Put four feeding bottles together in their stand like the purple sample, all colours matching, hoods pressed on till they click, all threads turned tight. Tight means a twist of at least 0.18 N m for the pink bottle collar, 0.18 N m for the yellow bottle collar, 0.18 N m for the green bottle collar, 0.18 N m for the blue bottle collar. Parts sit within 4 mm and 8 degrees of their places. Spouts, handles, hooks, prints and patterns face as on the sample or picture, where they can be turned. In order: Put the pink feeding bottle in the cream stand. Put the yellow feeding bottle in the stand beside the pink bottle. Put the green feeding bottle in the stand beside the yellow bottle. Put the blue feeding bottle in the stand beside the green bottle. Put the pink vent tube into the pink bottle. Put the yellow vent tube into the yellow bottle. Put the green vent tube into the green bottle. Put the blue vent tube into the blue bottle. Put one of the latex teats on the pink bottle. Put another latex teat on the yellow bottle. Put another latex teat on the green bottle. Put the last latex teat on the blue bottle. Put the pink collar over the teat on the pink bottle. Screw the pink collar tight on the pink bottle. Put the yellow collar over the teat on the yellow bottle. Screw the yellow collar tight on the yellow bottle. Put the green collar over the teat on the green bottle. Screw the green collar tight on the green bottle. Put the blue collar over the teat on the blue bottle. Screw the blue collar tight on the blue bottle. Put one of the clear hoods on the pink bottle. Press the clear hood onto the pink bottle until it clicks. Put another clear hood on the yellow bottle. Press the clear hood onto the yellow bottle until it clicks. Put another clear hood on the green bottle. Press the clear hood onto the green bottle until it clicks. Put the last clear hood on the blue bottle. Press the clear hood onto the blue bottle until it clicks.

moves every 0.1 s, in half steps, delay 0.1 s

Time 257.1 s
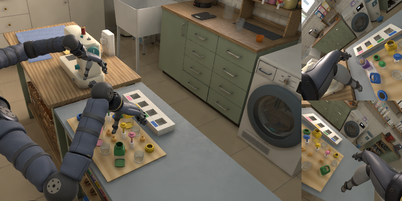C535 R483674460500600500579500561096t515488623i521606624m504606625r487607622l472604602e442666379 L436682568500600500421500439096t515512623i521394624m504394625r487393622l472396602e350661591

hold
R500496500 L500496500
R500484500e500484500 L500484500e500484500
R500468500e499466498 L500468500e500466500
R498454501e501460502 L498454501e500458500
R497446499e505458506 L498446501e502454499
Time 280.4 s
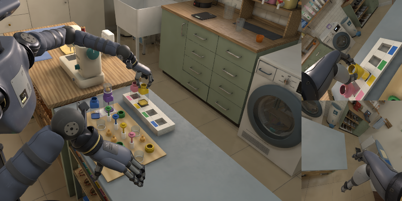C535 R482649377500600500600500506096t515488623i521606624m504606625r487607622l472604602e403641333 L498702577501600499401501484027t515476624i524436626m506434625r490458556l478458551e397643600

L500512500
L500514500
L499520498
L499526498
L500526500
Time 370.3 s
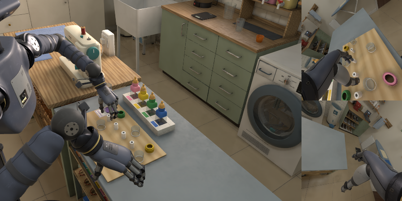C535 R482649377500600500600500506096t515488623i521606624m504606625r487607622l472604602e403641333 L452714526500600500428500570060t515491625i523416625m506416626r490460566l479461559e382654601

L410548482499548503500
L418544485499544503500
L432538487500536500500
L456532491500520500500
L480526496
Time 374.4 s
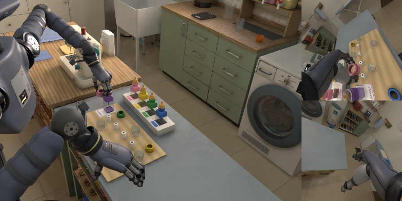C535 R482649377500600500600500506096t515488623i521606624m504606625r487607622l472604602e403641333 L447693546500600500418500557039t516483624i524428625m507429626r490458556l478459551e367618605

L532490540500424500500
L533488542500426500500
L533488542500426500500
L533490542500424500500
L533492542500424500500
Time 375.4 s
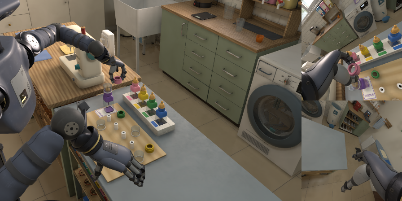C535 R482649377500600500600500506096t515488623i521606624m504606625r487607622l472604602e403640333 L465687570501600500432500427039t516483624i524428625m507429626r490458556l478458551e385643603

L529492539501426502500e574542468
L527494534499436503500e564496482
L523494527501448502500e555448495
L521492528501450502500e547430498
L523492531500442500500e548426494
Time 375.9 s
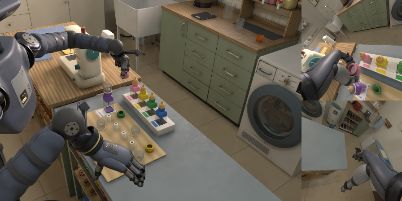C535 R483649377500600500600500506096t515488623i521606624m504606625r487607622l472604602e403641333 L473685580500600500493500400039t516483624i524428625m507429626r490458556l478458551e405642598

L527492536500436500500e554432484
L530492541500432500500e555442477
L531494543500428500500e559448471
L530502541500426500500e558466464
L529512539500426500500e560486459
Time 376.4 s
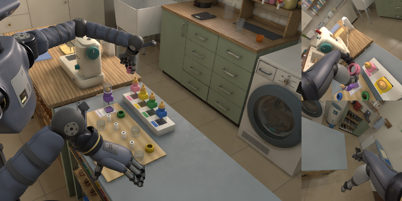C535 R482649377500600500600500506096t515488623i521606624m504606625r487607622l472604602e403641333 L480683590500600499549500413039t516483624i524428625m507429626r490458556l478458551e417628593

L523528531500428500500e561504455
L514542522502430499500e554520455
L507540515503452501500
L503530507500482500500
L501518502
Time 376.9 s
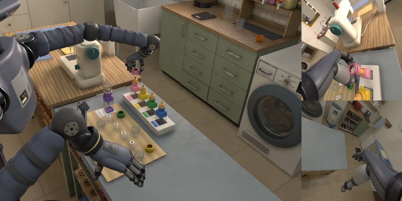C535 R483649377500600500600500506096t515488623i521606624m504606625r487607622l472604602e403641333 L485691597499600500591501459039t516483624i524428625m507429626r490458556l478458551e431630581

L498506501
hold
hold
L500502500
hold
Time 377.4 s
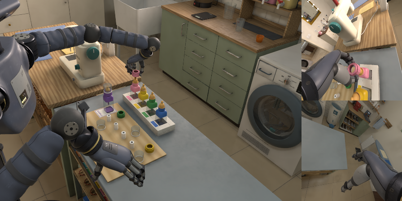C535 R482649377500600500600500506096t515488623i521606624m504606625r487607622l472604602e403641333 L486693597500600500592500460039t516483624i524428625m507429626r490458556l478458551e432631581

hold
hold
L496512500
L496528500
L498542501
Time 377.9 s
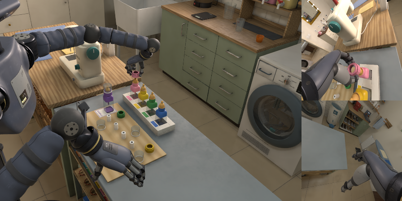C535 R482649377500600500600500506096t515488623i521606624m504606625r487607622l472604602e403641333 L485696597500600500591500460039t516483624i524428625m507429626r490458556l478458551e431632581

L500546500
L500538500
L500526500
L499518498
L499516498
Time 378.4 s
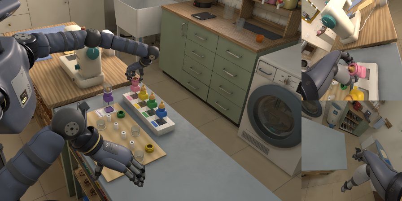C535 R482649377500600500600500506096t515488623i521606624m504606625r487607622l472604602e403641333 L485706597500600500591500460039t516483624i524428625m507429626r490458556l478458551e432637579

hold
hold
hold
L499504503500526500500t501484498i499507499m499508498
L499504503500554500500t502475494i499512497m499512496r500500501l501501501e474482530
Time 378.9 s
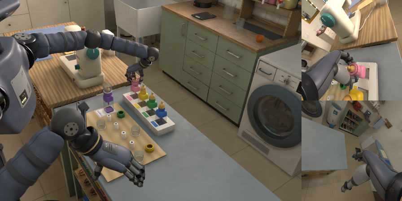C535 R482649377500600500600500506096t515488623i521606624m504606625r487607622l472604602e403641333 L485707597500600500590500457039t516483624i524429625m507430625r490458556l478458551e433638579

L499504503500578500500t502469492i498514496m499514495
L500504504500596500500m500514495r499499500
L502504504500602500500t501472493
L501504502500602500500t501473494i499513497m500513496l500499499e438476548
Re500500500 L501504502500604500500t501475494i499512497m500512496
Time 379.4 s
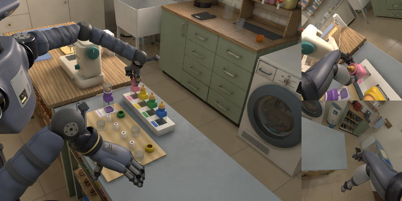C535 R482649377500600500600500506096t515488623i521606624m504606625r487607622l472604602e403641333 L485707598500600500531500405038t516482624i523429625m506430625r490457556l479459552e421633590

L501504502500604500500t500477495i499511498m500511497
L501504502500604500500t500479496i499509498m500509497
L500504500500602500500t500481497
L502504499500602500500t500483497i499508499m500508498
L502504499500600500500
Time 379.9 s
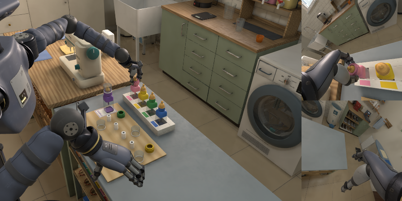C535 R482649377500600500600500506096t515488623i521606624m504606625r487607622l472604602e403641333 L486707598500600500438500421038t516483624i524429625m506430625r489457556l478458551e401629601

L500504500500588500500t500483497
L498506501500572500500e471492509
L500506500498566501500
L500506500498560501500t499484498
L498506501500556500500i499507498m501507498
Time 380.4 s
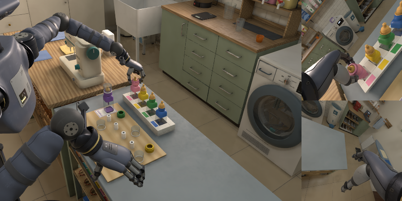C535 R482649377500600500600500506096t515488623i521606624m504606625r487607622l472604602e403640333 L486707598499600500401499484038t516483624i523429625m506430626r489457556l478458551e389627604

L498506501500554500500t500485497
L498506501500552500500
L498504501500556500500t500484497
L500504500498562501500t500479496i499510498m499510497e521528493
L500504500498564501500t500478496i499511498m499511497e529538491
